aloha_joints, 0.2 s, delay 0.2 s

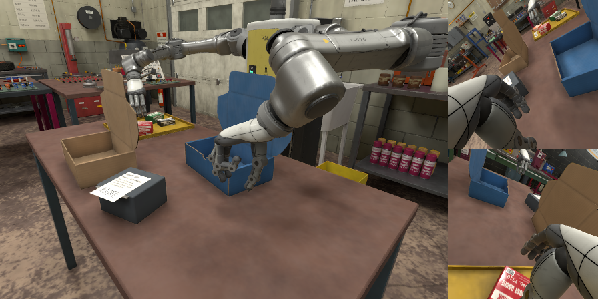R joints 58 68 -61 109 108 -51 -28, 587 -205 104, -11 11 -99, 29 95 7, 81, tips 11 2 134, 25 99 136, 6 100 135, -11 101 131. L joints 24 89 -27 88 127 -64 -64, 546 548 132, 4 -8 -100, -50 86 -9, 40, tips 14 -23 134, 26 -78 135, 6 -79 135, -11 -43 71. Torso joints 698. Base. Camera 782 943 383, -43 -82 -38, -89 46 1
[0.427, 1.546, -0.466, 1.538, 2.225, -1.125, -1.121, 0.38, 0.014, -0.023, 0.134, 0.026, -0.078, 0.135, 0.006, -0.079, 0.135, -0.011, -0.043, 0.071, 1.011, 1.185, -1.068, 1.909, 1.887, -0.882, -0.492, 0.79, 0.011, 0.002, 0.134, 0.025, 0.099, 0.136, 0.006, 0.100, 0.135, -0.011, 0.101, 0.131, 0.698, 0.000, 0.000, 0.000]

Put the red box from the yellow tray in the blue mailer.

[0.428, 1.545, -0.466, 1.537, 2.225, -1.126, -1.120, 0.38, 0.014, -0.022, 0.134, 0.026, -0.078, 0.135, 0.006, -0.079, 0.135, -0.011, -0.043, 0.071, 0.991, 1.171, -1.074, 1.896, 1.873, -0.869, -0.507, 0.79, 0.010, 0.002, 0.134, 0.025, 0.100, 0.136, 0.007, 0.100, 0.135, -0.011, 0.101, 0.132, 0.698, 0.000, 0.000, 0.000]
